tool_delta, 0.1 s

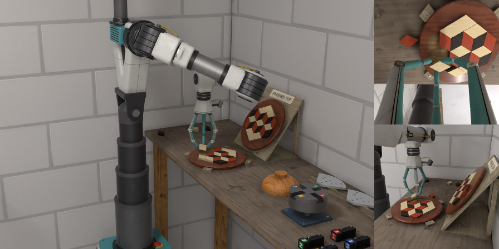R 69 745 2058, 0 100 0, -8 0 -100, 33, tips 0 -22 200, 20 11 199, -21 11 199. Base. Camera 1596, 0 30 95, 100 0 0

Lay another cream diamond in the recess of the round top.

R501498508500499501485t500500500i496499499m506499499 B500500500
